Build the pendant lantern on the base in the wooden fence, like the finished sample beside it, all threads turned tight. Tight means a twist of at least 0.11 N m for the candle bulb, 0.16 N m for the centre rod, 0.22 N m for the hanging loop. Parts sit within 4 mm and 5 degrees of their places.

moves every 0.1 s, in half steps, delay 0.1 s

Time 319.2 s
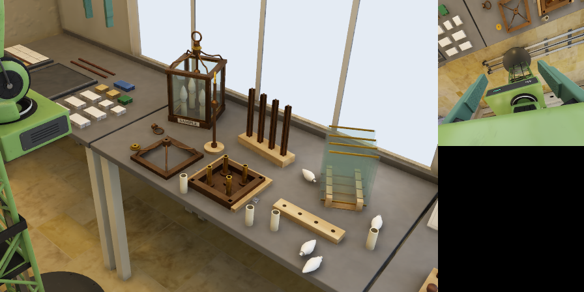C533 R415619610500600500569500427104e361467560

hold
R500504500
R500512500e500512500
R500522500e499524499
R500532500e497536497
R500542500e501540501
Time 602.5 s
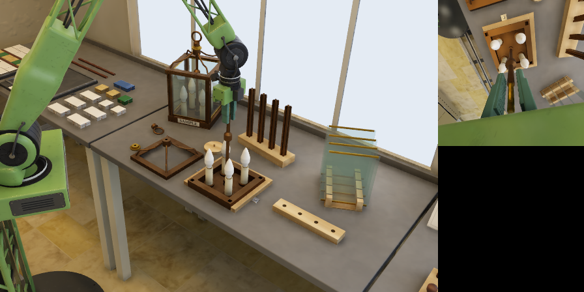C533 R515695585500600500558500581021e446541568

R500500500499418499479
R499500499500438500500
R500500500500472500500
hold
hold
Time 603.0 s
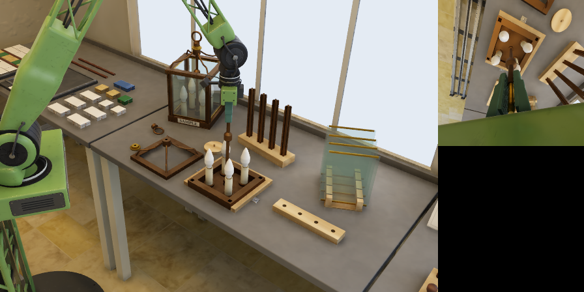C533 R515695585500600500504500600012e445541568

hold
hold
R500500500500522500500
R500500500500554500500
R500500500500574500500
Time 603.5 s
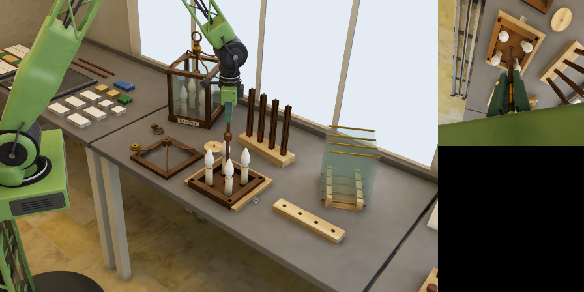C533 R515695585500600500511500599011e445541568

R500500500500582500500
R500500500500582500500
R500500500501582499500
R500500500501582499500
R500500500503582500500
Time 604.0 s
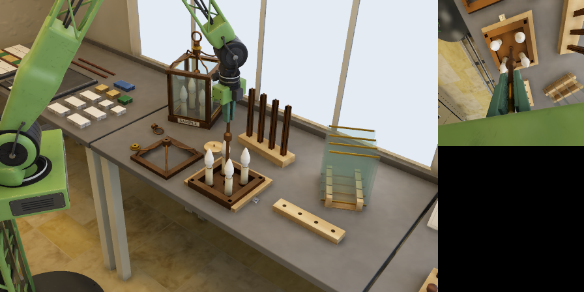C533 R515695585500600500574500567011e445541568

R500500500503582500500
R500500500500582500500
R500500500501582499500
R500500500501582499500
R500500500501582499500
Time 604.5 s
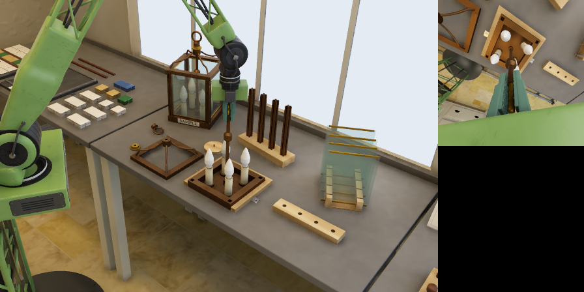C533 R515695585500600500600500497011e446541568

R499500499501582499500
R499500499501582499500
R499500499501582499500
R500500500501582499500
R500500500501582499500
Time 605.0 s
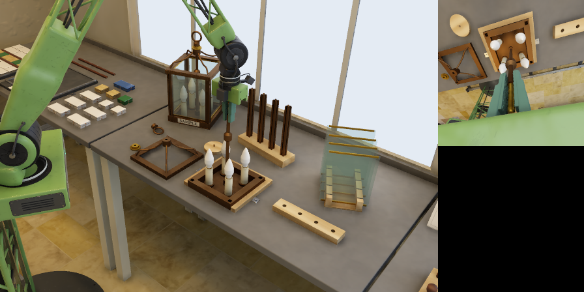C533 R515695585500600500570500429011e446541568

R499500499501582499500
R499500499501582499500
R500500500501582499500
R500500500501582499500
R500500500501582499500
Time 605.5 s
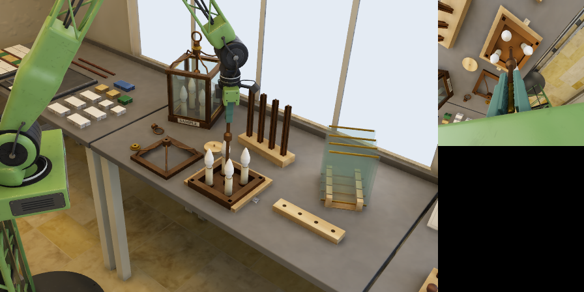C533 R515695585500600500501500400011e446541568

R500500500501582499500
R499500501500582500500
R499500501500582500500
R500500500501582499500
R500500500501582499500
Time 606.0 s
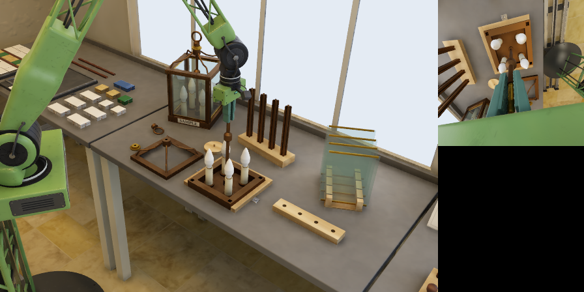C533 R515695585500600500432500427011e446541568

R500498500500582500500
R499498501500584500500
R499498501501584499500
R500498500501582499500
R500498500500582500500
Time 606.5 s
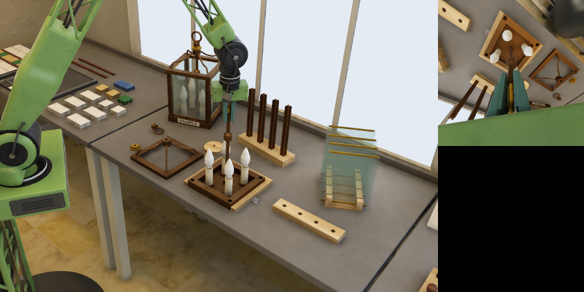C533 R515695585500600500400500495011e446541568

R500500500500582500500
R500500500500584500500
R500500500500584500500
R500500500500584500500
R500500500500572500528
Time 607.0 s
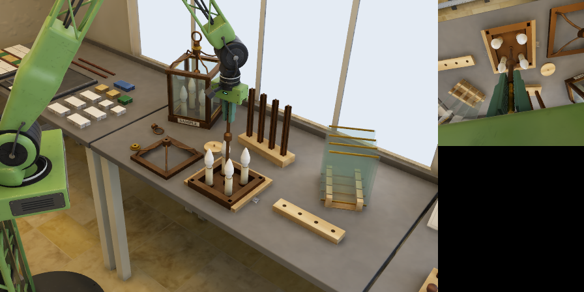C533 R515695585500600500424500565012e446541568

R500500500500542500500
hold
hold
R500500500500500500500
hold
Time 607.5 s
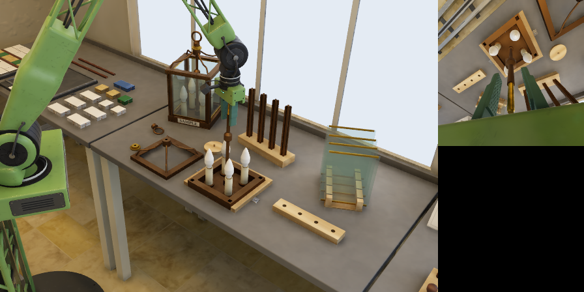C533 R515695585500600500450500587040e446541568

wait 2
R497496497497490506500
R493492496490476513500
R490492493481466524500
R490494490471458533500
R493494487461454537500
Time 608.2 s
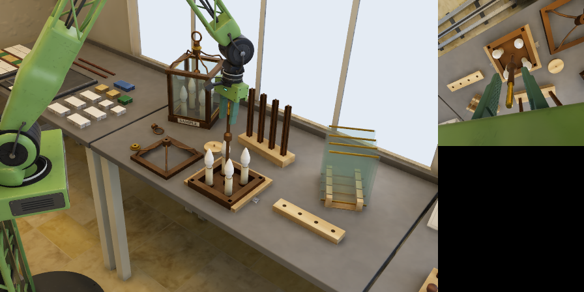C533 R513694584488599489435500576040e448542570

R493494487455454537500
R497496486454454533500
R502502487456452526500
R504516490461448518500
R506532494470446509500
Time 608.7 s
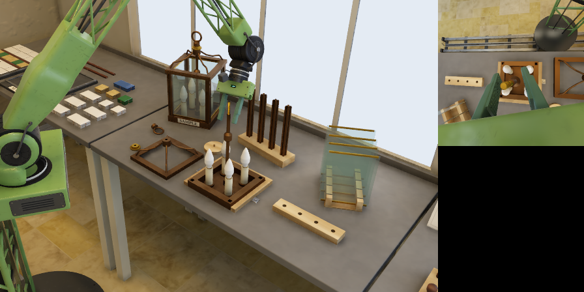C533 R513693580476580445409500541040e458553586

R509548497483442505500
R510556502493440501500
R510556502499442499500
R510550504501448499500
R506538506500464500500
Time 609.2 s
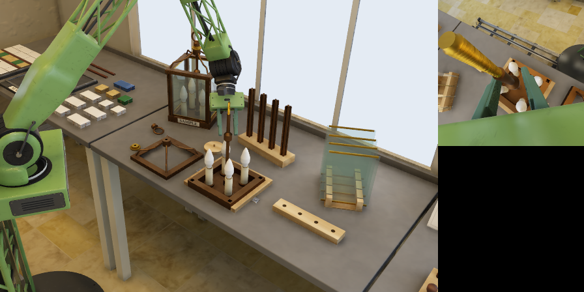C533 R515707580508573432401500489040e461559598

R501526504500478500500
R500514503
R500504500501498499481
R501500501500500500500
R500500500
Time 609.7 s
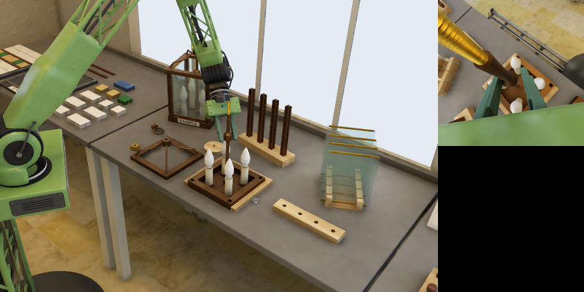C533 R516712581518573434403500475031e461560600

hold
hold
hold
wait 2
R496500499500510500500
R494500500500522500500
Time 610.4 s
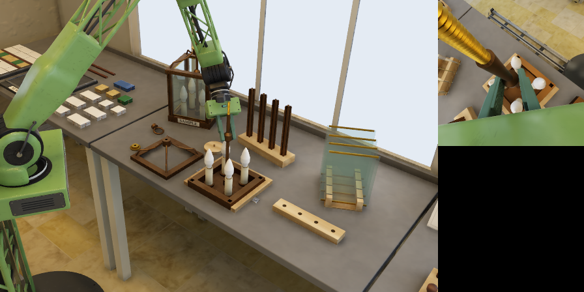C533 R516712581517573434403500475027e461560600

R493500498500534500500
R493500498500540500500
R492500497501542499500
R492500497501544499500
R493500498501544499500
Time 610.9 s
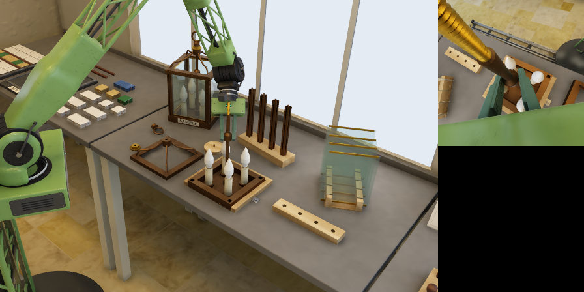C533 R515711581496573432400500505028e466564600

R492500500500544500500
R492500500500544500500
R493500501500542500500
R493500501500536500500
R493500501500530500500
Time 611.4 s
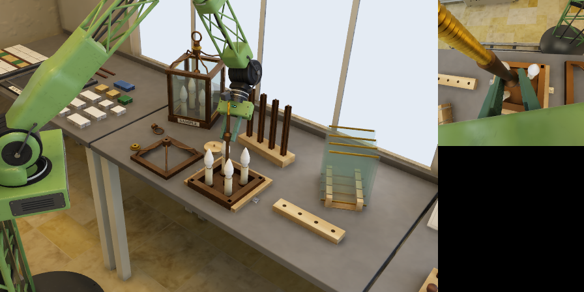C533 R513711581472573438409500541028e472568596

R497500500500518500500
hold
hold
R497500500500502500513
hold
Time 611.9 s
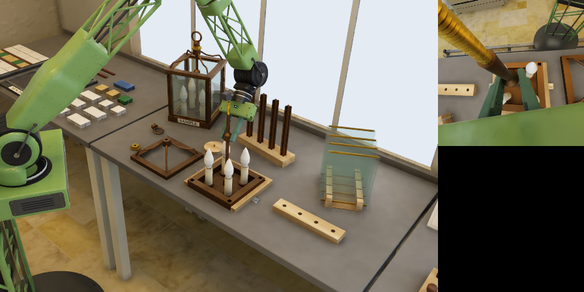C533 R513711581466573441413500550027e474569594

hold
hold
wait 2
R508486511
R515470524500500500496
R522460534504498499500
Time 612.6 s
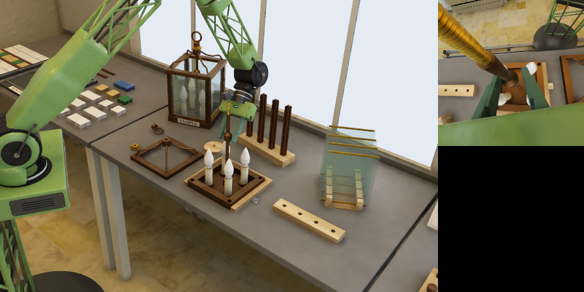C533 R513710582466573441414500550040e474569594

R532460539509494497500
R547462546523482500500
R567466555535470505500
R580470557542460506500
R585478557545454507500
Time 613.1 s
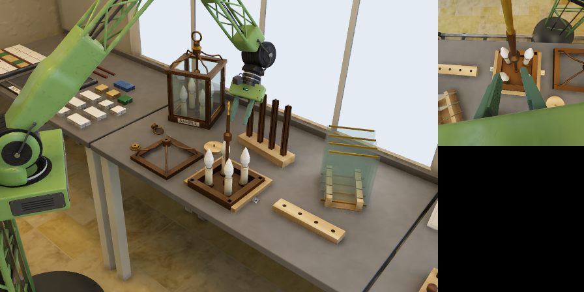C533 R524700594472582449408492539036e469564594

R585480554547450505500
R585480551544446502500
R585482551541444499500
R584482553538442496500
R585482551534442492500
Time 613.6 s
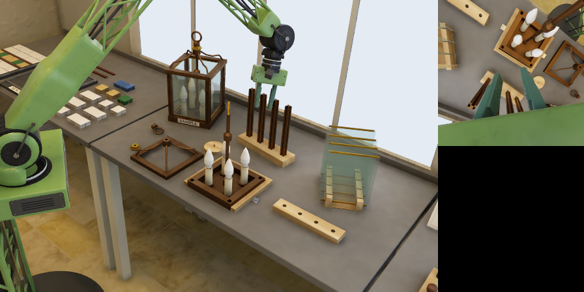C533 R547694608486596475402483488036e469564590

R584484550531442489500
R577494545526446489500
R564508538521452491500
R542524526513468496500
R521532513506484500500
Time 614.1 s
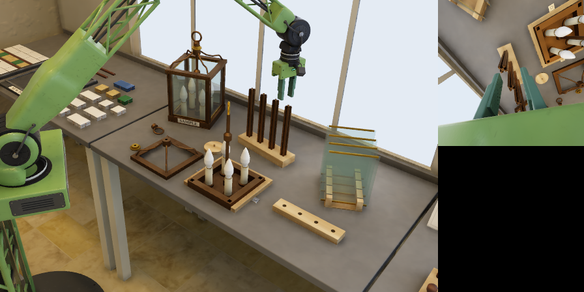C533 R567691621500600498421498439036e474568589

R507524504
hold
hold
hold
hold
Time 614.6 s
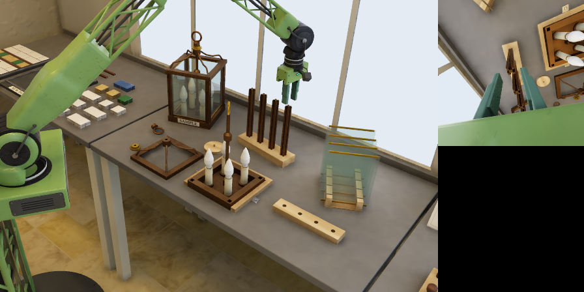C533 R570696622500600500425500434036e477571589

R500500500
hold
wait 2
R500518500500502500500
R499536501
R499550501500502500500
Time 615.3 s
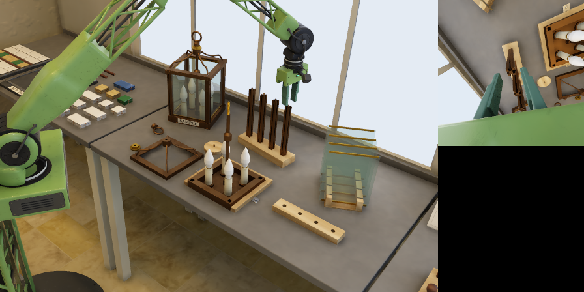C533 R570698622500600500424500434036e478572590

R499548501
R500538500
R501526501
R500514500
hold
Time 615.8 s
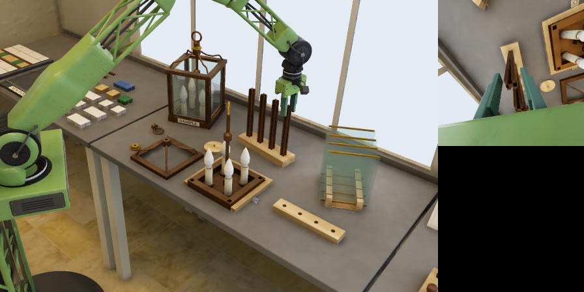C533 R570708623500600500424500435036e482576591

hold
R500500500500500500476
R500500500
hold
hold
